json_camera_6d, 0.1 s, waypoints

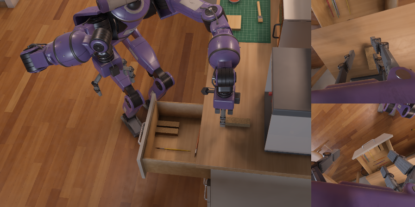R -166 -71 1542, 11 62 77, 82 -50 28, 128. L 285 56 1600, 11 62 78, 18 -78 60, 56. Camera 2124, -11 -62 -77
{"right": {"position": [-0.166, -0.071, 1.542], "rotation": [-0.566, -0.600, 0.566, 0.816, -0.503, 0.283], "gripper": 0.128}, "left": {"position": [0.285, 0.056, 1.600], "rotation": [-0.977, -0.077, 0.199, 0.183, -0.781, 0.597], "gripper": 0.056}}

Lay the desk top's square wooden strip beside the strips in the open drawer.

{"right": {"position": [-0.166, -0.071, 1.542], "rotation": [-0.566, -0.600, 0.565, 0.817, -0.503, 0.284], "gripper": 0.128}, "left": {"position": [0.317, 0.046, 1.602], "rotation": [-0.977, -0.076, 0.198, 0.183, -0.773, 0.608], "gripper": 0.056}}
